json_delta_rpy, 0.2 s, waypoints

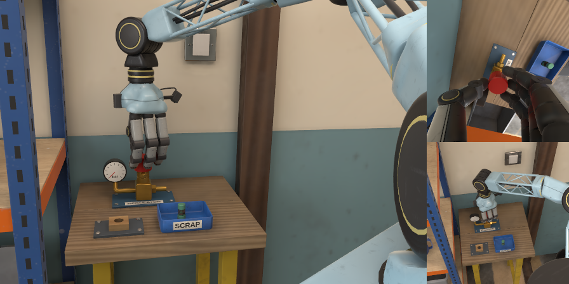R 799 -122 115, -1 0 -100, -98 19 1, 36, tips 0 -31 176, 30 17 178, 0 28 180, -30 17 178. Camera -7 376 398, 72 -65 -25, -66 -75 3

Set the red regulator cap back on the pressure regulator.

{"arm": {"position": {"x": 1.7, "y": 0.0, "z": -0.6}, "rotation": {"roll": 0.0, "pitch": -0.5, "yaw": -23.0}, "grip": 0.14, "thumb": {"thumb_x": 0.0, "thumb_y": 8.0, "thumb_z": 0.0}, "index": {"index_x": 0.0, "index_y": -0.3, "index_z": -0.1}, "middle": {"middle_x": 0.0, "middle_y": -9.5, "middle_z": -2.8}, "ring": {"ring_x": 0.0, "ring_y": -0.3, "ring_z": -0.1}}}
